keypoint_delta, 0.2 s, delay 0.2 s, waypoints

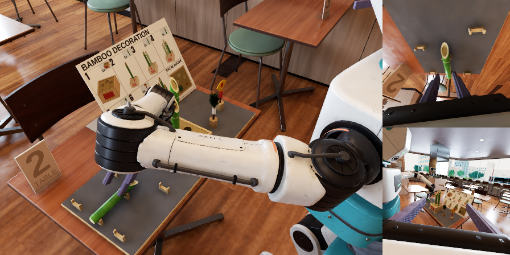R 531 380 919, -98 7 -19, -19 2 98, 128. L -199 674 518, -47 79 -39, 80 20 -56, 40. Base. Camera 1464, 0 67 74, 100 0 0

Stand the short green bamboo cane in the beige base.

R500500500 L491537493503501501502501499 B500500500
